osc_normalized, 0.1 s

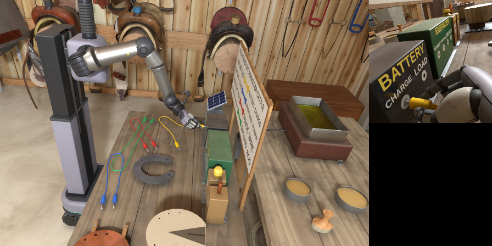R 617 -182 60, 87 0 -50, 0 -100 0, 3, tips 13 27 104, 16 48 105, 6 38 53, -8 35 47. Base. Camera 555 -1248 759, -1 84 -54, 100 6 7

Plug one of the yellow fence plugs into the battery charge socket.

[0.021, 0.003, 0.001, 0.000, 0.000, 0.000, 1.00, 0.006, 0.023, -0.022, 0.008, -0.020, -0.027, 0.000, 0.000, 0.000, 0.000, 0.000, 0.000, 0.000, 0.000, 0.000]
